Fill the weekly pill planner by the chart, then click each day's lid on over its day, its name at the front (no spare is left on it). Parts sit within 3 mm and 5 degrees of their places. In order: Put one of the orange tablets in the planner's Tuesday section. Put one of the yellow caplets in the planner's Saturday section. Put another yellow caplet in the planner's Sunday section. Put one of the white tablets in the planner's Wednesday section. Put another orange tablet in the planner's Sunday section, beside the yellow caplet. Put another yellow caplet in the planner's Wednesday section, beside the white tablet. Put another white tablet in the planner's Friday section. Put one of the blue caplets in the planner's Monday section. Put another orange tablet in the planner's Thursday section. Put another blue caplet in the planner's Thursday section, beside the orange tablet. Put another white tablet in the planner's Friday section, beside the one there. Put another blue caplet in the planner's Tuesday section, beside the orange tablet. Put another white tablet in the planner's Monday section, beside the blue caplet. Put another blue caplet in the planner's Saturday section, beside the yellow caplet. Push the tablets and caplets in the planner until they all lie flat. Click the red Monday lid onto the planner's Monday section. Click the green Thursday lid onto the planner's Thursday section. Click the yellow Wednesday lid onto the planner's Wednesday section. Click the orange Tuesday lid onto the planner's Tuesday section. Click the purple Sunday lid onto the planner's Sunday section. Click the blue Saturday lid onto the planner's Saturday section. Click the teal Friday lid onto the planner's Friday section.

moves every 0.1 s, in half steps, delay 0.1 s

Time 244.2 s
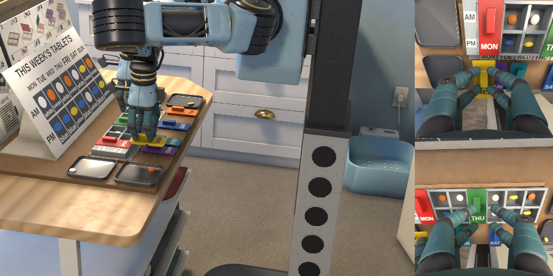C525 R456655628499600500521500598021t519481631i519519631m481518631r481482631e492601697 L465656588500600500520500598009t519512631i519487631m481489631r481512630e463570519

R618498611 L420500632t500491496i500515493m500513494
R620502610 L430510616t500490495i500517492m500515493r500485493
R607512596 L450520582t500489495i500518491m500517492r500484492
R589524577 L470528550t500488495i500519491r500483492
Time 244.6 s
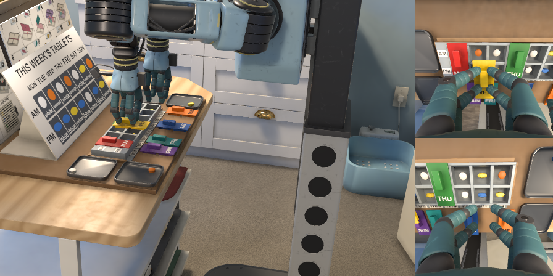C525 R475654647499600499520501598021t519481631i519519631m481519631r481481631e510599718 L452656610501600499520501598008t519512630i519488631m481489631r481512630e456572541

R560532552 L486522523
R536534530 L493514507
R517524513 Lt500490496i500516492m500514493r500486494
Lt500492497i500514494m500512495r500489495
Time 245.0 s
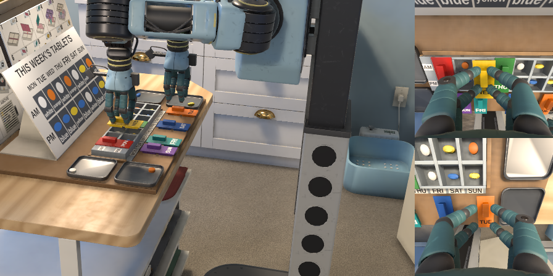C525 R484658655500600499520501598021t519481631i519519631m481519631r481481631e518598723 L449658614500600499520501598008t519512630i519488631m481489631r481512630e455574544

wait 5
L502500498
hold
hold
R503510495500498502500 L503504495502504500500
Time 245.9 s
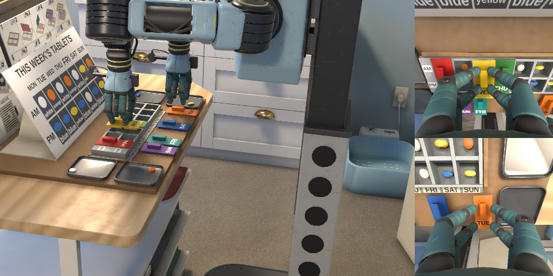C525 R485660656500600500520500598021t519481631i519519631m481519631r481481631e519599724 L449659614500600500520500598009t519512630i519487631m481489630r481512630e455574544

R503522495502496502500 L503510493502506500500
R503530495 L503514493502506500500
R501530496 L501516496
R502524498 L502518498
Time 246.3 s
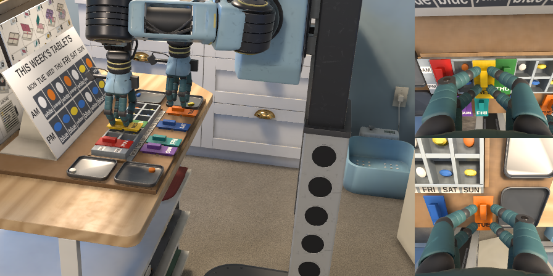C525 R485663656500600500518500598021t519481631i519519631m481519631r481481631e519600723 L449660614500600500522500597009t519512630i519487631m481489630r481512630e455575543

R502518498 L502518498
L502520498
L502520498t499492497m500511495e499506508
L502518498t499491497i500515494m500512495r500487495
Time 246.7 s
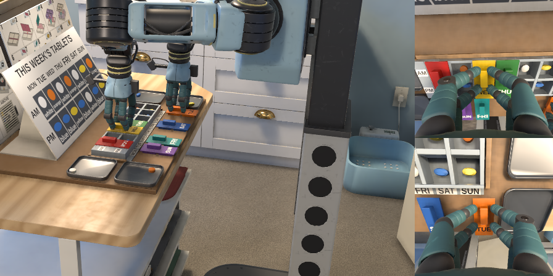C525 R485666655500600501518500598021t519481631i519519631m481519631r481481631e519601723 L449663614500600501523499597009t519512630i519488631m481489630r481512630e455577543

Lt499490496i500516493m500514494r500485494
L502508498t500488495i500518492m500516492r500483493
L502502498i500519491m500517492r500482492
L502496498
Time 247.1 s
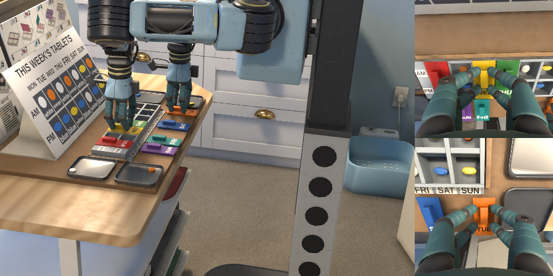C525 R485666655500600500518500598021t519481631i519519631m481519631r481481631e519601722 L449663614500600501523499597008t519512630i519488630m481490630r481512630e455576544

L502492498
hold
L502492500t500490496i500516493m500514494r500485494
Lt500491497i500514494m500513495r500487495
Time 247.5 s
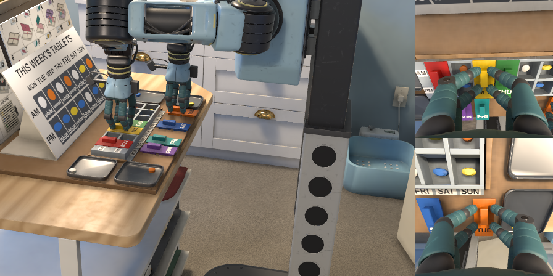C525 R484666655500600500518500598021t519481631i519519631m481519631r481481631e519602723 L449663613500600500523500597008t519512630i519488630m481490630r481512630e455576544

L502494500t499490496i500516493m500515493r500485493
R502500500 Lt499488495i500518492m500517492r500483492
Li500519491m500517491
Rt500501500i500498500m500499500r500501500 Li500518492m500517492
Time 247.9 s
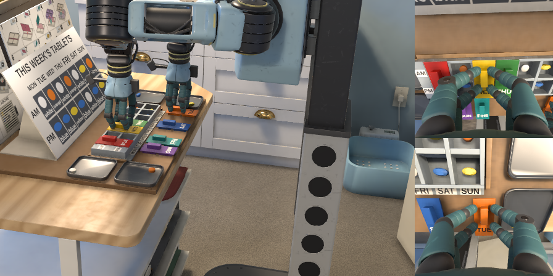C525 R485666655500600500518500598021t519481631i519519631m481519631r481481631e519601723 L449662614500600501523500597008t519512630i519488631m481490630r481512630e455575544

Rt500505500i500494500m500495500r500505500 L502500498t500494498i500509497m500508497r500492497
R502500500t500505500 L502506498t500501500i500499500m500499500r500501500
R502502500t500505500i500494500m500495500r500505500 Lt500503500i500498500m500498500r500502500
Rt500505500i500494500m500495500r500505500 L502504500t500504500i500496500m500496500r500504500
Rt500501500i500499500m500495500r500505500 Lt500504500i500496500m500496500r500504500
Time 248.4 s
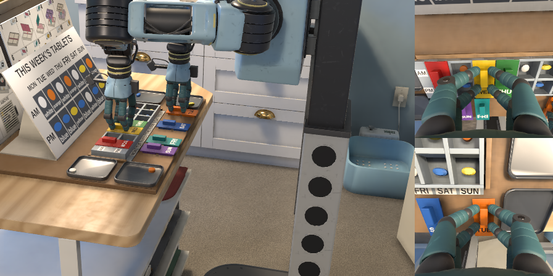C525 R485666655500600500518500598012t519486631i519514632m481514631r481485631e519601723 L449663613500600501523499597012t519514631i519486631m481488631r481514631e455576544

Rt500504498i500494497m500496498r500504498 Lt500502500m500497500
Rt500508496i500486494m500489495r500511495 L502498500r500501500
Rt500513494i500480490m500482491r500518491 L502496498i500498500
R502492498t500513494i500479490m500482491r500519491 L502488498i500498500
